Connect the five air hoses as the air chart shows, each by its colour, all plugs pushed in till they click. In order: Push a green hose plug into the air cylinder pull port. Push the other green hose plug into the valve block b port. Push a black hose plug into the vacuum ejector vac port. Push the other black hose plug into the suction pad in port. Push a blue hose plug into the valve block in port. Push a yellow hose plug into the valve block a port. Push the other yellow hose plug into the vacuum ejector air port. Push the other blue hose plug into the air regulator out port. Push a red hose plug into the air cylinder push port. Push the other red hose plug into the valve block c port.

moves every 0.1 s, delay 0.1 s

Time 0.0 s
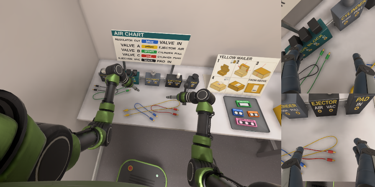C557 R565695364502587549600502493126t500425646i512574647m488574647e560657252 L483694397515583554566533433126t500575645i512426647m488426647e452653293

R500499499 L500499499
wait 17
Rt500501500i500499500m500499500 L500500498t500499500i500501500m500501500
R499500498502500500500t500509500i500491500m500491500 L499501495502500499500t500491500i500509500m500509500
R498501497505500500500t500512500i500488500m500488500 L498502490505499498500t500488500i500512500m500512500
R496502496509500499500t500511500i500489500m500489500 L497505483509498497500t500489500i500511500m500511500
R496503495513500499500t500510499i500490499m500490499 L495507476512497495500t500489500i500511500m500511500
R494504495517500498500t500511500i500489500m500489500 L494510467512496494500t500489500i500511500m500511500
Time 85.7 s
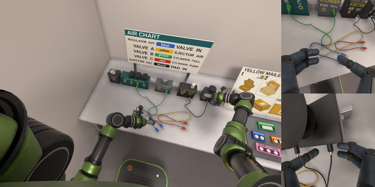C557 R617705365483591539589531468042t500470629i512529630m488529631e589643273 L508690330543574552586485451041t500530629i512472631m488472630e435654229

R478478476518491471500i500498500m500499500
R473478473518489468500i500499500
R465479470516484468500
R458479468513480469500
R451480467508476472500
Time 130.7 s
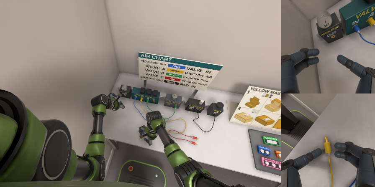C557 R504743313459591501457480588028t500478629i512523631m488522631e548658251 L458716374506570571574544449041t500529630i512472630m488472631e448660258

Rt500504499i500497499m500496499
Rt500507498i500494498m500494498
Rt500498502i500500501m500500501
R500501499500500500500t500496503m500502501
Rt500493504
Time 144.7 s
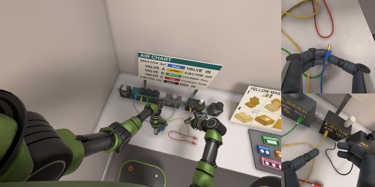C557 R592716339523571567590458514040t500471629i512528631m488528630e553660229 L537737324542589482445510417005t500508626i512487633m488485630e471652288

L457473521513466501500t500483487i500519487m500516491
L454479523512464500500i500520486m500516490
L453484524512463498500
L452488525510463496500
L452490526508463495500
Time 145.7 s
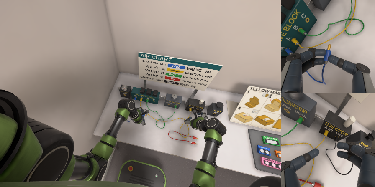C557 R593715340523571567590458514040t500471629i512528631m488528630e553660230 L503724346534585541535529411005t500508626i512487633m488485630e448660259

L451500531499463489500t500483488i500519487m500516491
L451501532499464489500t500484488m500515491
L451502533499465488500
L451504535501466487500t500483486i500520486m500516490
L452506537503467485500
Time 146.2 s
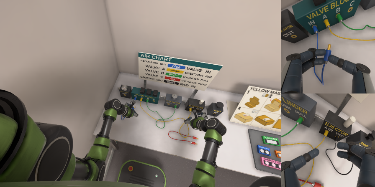C557 R593715340523571567589458514040t500471629i512528631m488528630e554660230 L483724360522582553577519439005t500509626i512487633m488485630e448660256

L456511541505468484500
L461515543506470484500
L473519542506475486500
L483521537505481489500
L493518529
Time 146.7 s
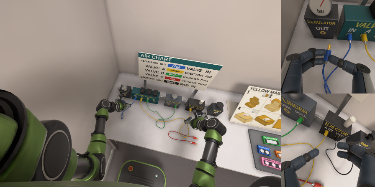C557 R593715340523571567589458514040t500471629i512528631m488528630e554660230 L467729376514575565597502476005t500508626i512487633m488485630e448660262

L499514520
L501508511502498499500
Lt500486490i500517488m500514492
Lt500488493i500515490m500512494
hold
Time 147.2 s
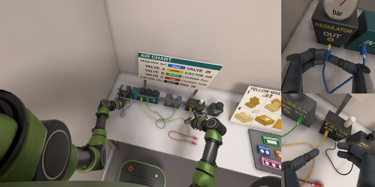C557 R593716340523571567589458514040t500471629i512528631m488528630e554660229 L466734384512572568599497486005t500508626i512487633m488485630e447659270

hold
hold
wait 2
L501499499
hold
hold
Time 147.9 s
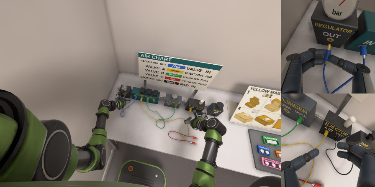C557 R593715340523571567589458514040t500471629i512528631m488528630e554660229 L466734385512572569599497486005t500509627i512487633m488486630e447659270

hold
L500499499498500500500
L500498501492500502500
L500497503485499504500
L501496505480499505500
L501496505479498505500
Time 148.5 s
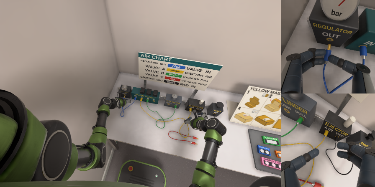C557 R593715340523571567589458514040t500471629i512528631m488528630e554660230 L466734385510578562599498486005t500509627i512487633m488486630e447659272

L500496506482499504500
L500497505485499503500t500488492
L500498506490499502500
L501498505
L501499504
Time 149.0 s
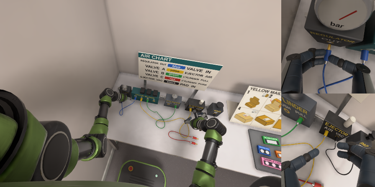C557 R593716340523571567589458514040t500471629i512528631m488528630e554660229 L466734387505590544599500488005t500509627i512487633m488486630e447657282

L501499504
L501500503
L501501503
hold
L501500502
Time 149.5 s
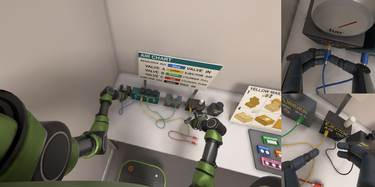C557 R593715340523571567589458514040t500471629i512528631m488528630e553660229 L467734389505590543599500489005t500509627i512487633m488486630e448657285

hold
Lt500487491m500512493
Lt500485489i500517489m500514492
Lt500483487i500519487m500515490
Lt500482486m500516490
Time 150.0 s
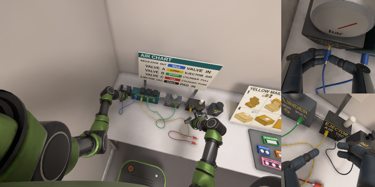C557 R593715340523571567589458514040t500471629i512528631m488528630e554660230 L467734389505590543599500489005t500509627i512487633m488486630e448656285

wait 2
L500499502
L501498505501501500500
L501498507
L502497510
L502496512
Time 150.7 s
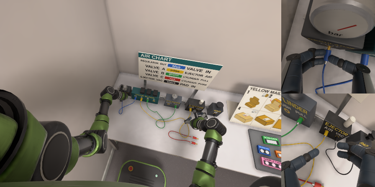C557 R593715340523571567589457514040t500471629i512528631m488528630e554660230 L467734390505590543599500488005t500508626i512487633m488486630e448656286

L502496513
L502495515
L502494517
L502495516
hold
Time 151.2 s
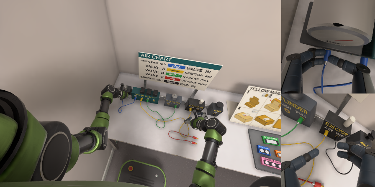C557 R593715340523570567589457514040t500471629i512528631m488528630e554660231 L468734393506591542599500488005t500508626i512486633m488485630e448655291

L501495514502500501500
hold
hold
hold
L500497506t500487491i500516490m500513493
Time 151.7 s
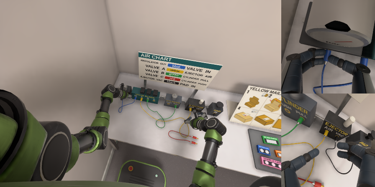C557 R593715341523570567589457514040t500471629i512528631m488528630e554660231 L468734393505591542599500488005t500508626i512486633m488485630e448655291

L500499500t500495497i500506497m500505498
L500497498t500501500i500499500m500499500
L500494496t500502500i500498500m500498500
L500489493504501499500t500504500i500496500m500497500
L501485489508502498500t500505500i500495500m500496500
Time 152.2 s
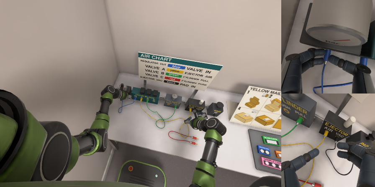C557 R593716340523571567589458514040t500471629i512528631m488528630e554660229 L468733391505590543599501488008t500509626i512485633m488483630e448656287

L505481480513503497500t500514502i500487499m500488500
L510478474519505496500t500516503i500488498
L519477468522506495500m500492500
L528478465522508495500t500508502
L539479463517510496500
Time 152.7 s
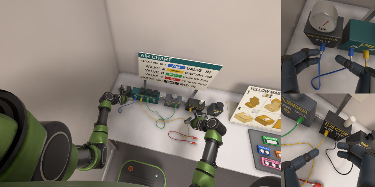C557 R593715340523571567589458514040t500471629i512528631m488528630e554660229 L472725384512579560598498483037t500526629i512472631m488472630e448659272

L549481461511511496500
L556483462504513496500t500501500
L558485463499514495500
L556487468498513495500i500501500
L550490472499511495500
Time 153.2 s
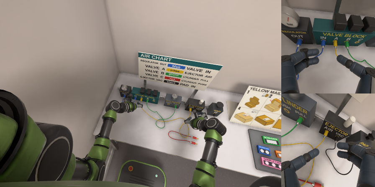C557 R593716340523571567589458514040t500471629i512528631m488528630e553660230 L491718369526571565594496467040t500529629i512471631m488472630e447660256

L540493478500507496500
L529496484501504497500
L518497490
hold
hold
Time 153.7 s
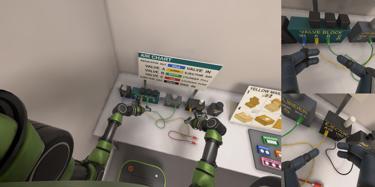C557 R593716340523571567589458514040t500471629i512528631m488528630e553660230 L505716362534570563591492460040t500529629i512472631m488472630e446660253

hold
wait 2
B498500500
B496500500
B496500500
hold
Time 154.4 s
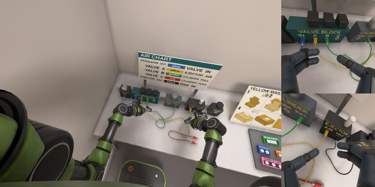C557 R592716339523571567590458514040t500471629i512528631m488528630e553660229 L505716362534570563591492460040t500529629i512472631m488472630e446660253

hold
hold
hold
hold
R499498498e500504499 L499498498e500504499
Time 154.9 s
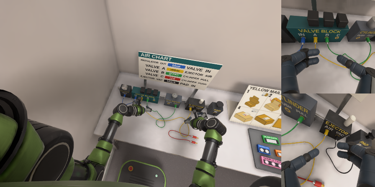C557 R593716340523571567590458514040t500471629i512528631m488528630e554660230 L506716362534570563591492460040t500529629i512472631m488472630e446660253

Re499508499 Le499507498
Re500512499 Le499512498
Re500515500 Le499515498
Re500519500 Le499519498
R500499500e500522500 Le499522497
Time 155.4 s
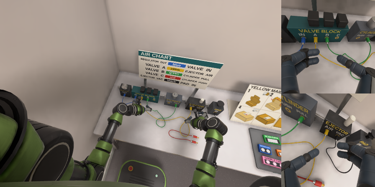C557 R592712340523571567590458514040t500471629i512528631m488528630e553660230 L505713362534570563591492460040t500529629i512472631m488472630e446660253

Re500525500 L500499499e499525497
Re500527501 Le499527498
Re501528501 Le499528498
Re501529502 Le500528499
Re502529503 Le500529500
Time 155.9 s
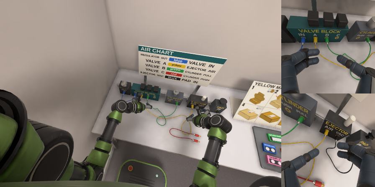C557 R592703340523571567590458514040t500471629i512528631m488528630e553660229 L505703362534570563591492460040t500529629i512472631m488472630e445660251

Re502529504 Le500529501
Re502529504 Le500529501
Re502527504 Le501527502
R500500499e502524504 L500500499e501524502
Re502521504 Le501521502
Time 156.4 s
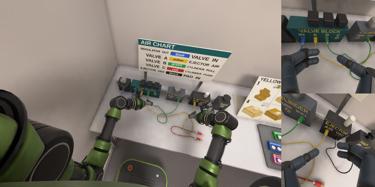C557 R592691340523571567590458514040t500471629i512528631m488528630e554660230 L506692362534570563591492460040t500529629i512472631m488472630e445660251

Re502517504 Le501518502
hold
Re501510503 Le501510502
hold
hold
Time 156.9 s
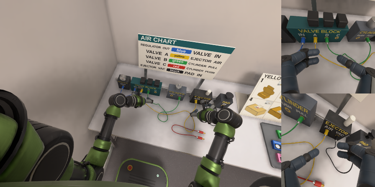C557 R593685340523571567589458514040t500471629i512528631m488528630e555660232 L506686362534570563591492460040t500529629i512472631m488472630e446660252

L499500499
hold
hold
R506500498 L506501495
R514500497499501499500 L514502491500501501500
R526500495499503498500 L524503484499504503500
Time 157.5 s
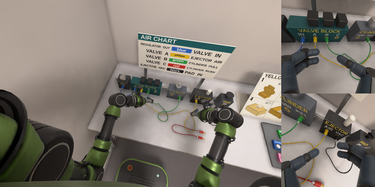C557 R593684340523571567589457514040t500471629i512528631m488528630e555660232 L506685361534570563591492460040t500529629i512472631m488472630e446660252

R536500493498506497500 L532504478499509506500
R545500490498508496500 L539504473498514509500
R553499489498510495500 L543504470498518512500
R557499487498510495500 L545504469498520513500
R558499487498510495500 L545504469497521513500
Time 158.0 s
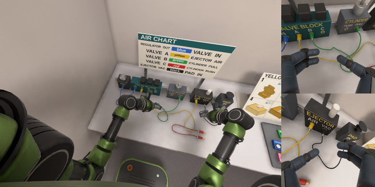C557 R609684337532571563588454507040t500471629i512528631m488528630e557660235 L520687352535575556585500447040t500529629i512472631m488472630e445660254

R554500487498509495500 L543504470497522512500
R547500489498508496500 L542504471497523511500
R537499491499506497500 L541504471497523511500
R527499493499504498500 L540504471497524510500
R516499495 L540504472498524510500
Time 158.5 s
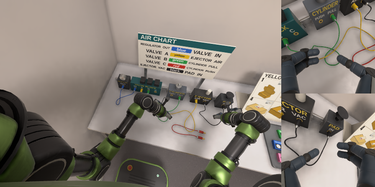C557 R629684332542570557586450499040t500471629i512528631m488528630e562659240 L537689340537582543564511424040t500529629i512472631m488472630e450660263

L539505472498525509500
R502499498500501499500 L539506472498525508500
L539506472498525507500
L539506473498525506500
L539507473498525505500
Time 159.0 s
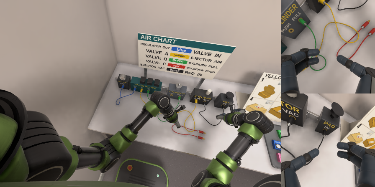C557 R632684331544570556586449498040t500471629i512528631m488528630e563659241 L553692329539588528534515407040t500529629i512472631m488472630e461658272

L539508472498525504500
L540509472498525504500
L541510471498525503500
L541511471498526502500
L542514470498526501500
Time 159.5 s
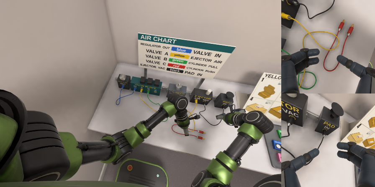C557 R632684331544570556586449498040t500471629i512528631m488528630e563659241 L569695318541590513500514401040t500529629i512472631m488472630e474654278

L543516469499525501500
L540518471499522500500
L536518474499518499500
L528516479499512499500
L520513484
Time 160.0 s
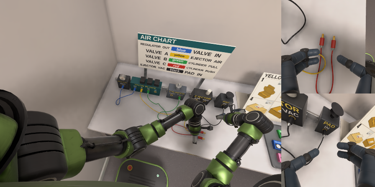C557 R632684331544570556586449497040t500471629i512528631m488528630e563659241 L585702306542591498470512405040t500529629i512472631m488472630e489647283

L511509490
hold
hold
hold
hold
hold
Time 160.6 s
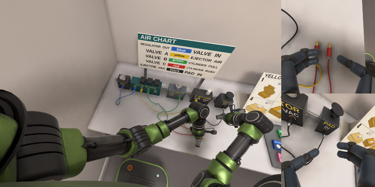C557 R632684331544570556586449498040t500471629i512528631m488528630e563659241 L589706303542591496466512407040t500529629i512472631m488472630e494644283

hold
hold
R498499500 L498499499
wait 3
L500504499500498500500t500496500i500505500m500504500
L501510498500496500500t500495500m500505500
L501515497500494500500t500495500i500505500
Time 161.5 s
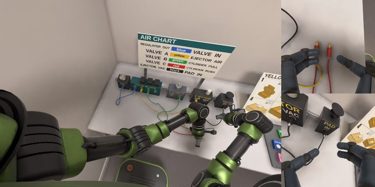C557 R631684331544570556586449498040t500471629i512528631m488528630e563659241 L589706303542591497467512406037t500527629i512474631m488473630e494644283

L501517497499494500500t500495500i500505500m500505500
L500515498499495500500t500498500i500501500m500502500
L500512498499496500500t500495498i500504498m500504499
Lt500498500i500502500m500503500
L499503499t500496498i500504499m500503499
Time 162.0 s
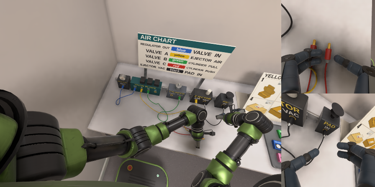C557 R631684331544570556586449498040t500471629i512528631m488528630e563659241 L589712302542591499474511404025t500521629i512480630m488479630e494644282

Lt500492497i500507498m500506498
Lt500495498i500504498m500504499
Lt500503502i500498501m500499501
Lm500497503
Lm500496503
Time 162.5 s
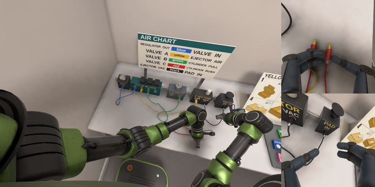C557 R631685331544570556586449498040t500471629i512528631m488528630e563659241 L590713302542591499474511404016t500517627i512483629m488483629e494644282

Lt500504502
Lm500496502
Lt500503502m500496502
Lt500503502
Lt500497501i500505500m500504501
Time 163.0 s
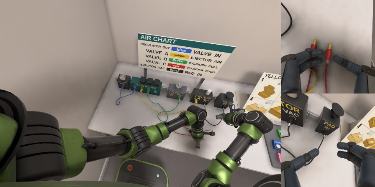C557 R631684331544570556586449498040t500471629i512528631m488528630e563659241 L590712302542591499474511404021t500519628i512481631m488481630e494644283

L499502499500499500500
Lt500496501i500505500
Lt500496500i500505500m500505500
Lt500496500i500505500m500505500
Lt500496501i500505500
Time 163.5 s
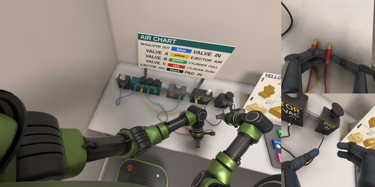C557 R631684331544570556586449498040t500471629i512528631m488528630e563659241 L590712303542591499475511404013t500515629i512486631m488484630e494644282

Lt500500501i500501500m500504501
Li500501499m500499501
L498499499t500492495i500508496m500505498
L498494499t500484489i500514492m500511494
L496485501t500479482i500519488m500517490
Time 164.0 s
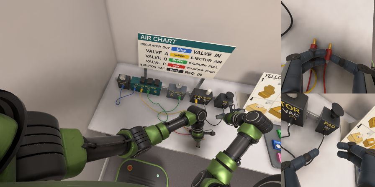C557 R631684331544570556586449498040t500471629i512528631m488528630e563659241 L590712303542591499475511404007t500512629i512488631m488487630e494644282

L494472504500500500500t500482486i500518489m500516491
R498498499 L487464512501499500500t500486490i500516490m500513492
L478459522501496500500t500488493i500515491m500512493
L470462531502490498500t500486491i500516490m500514492
L466469535503480495500t500484489i500518489m500515491
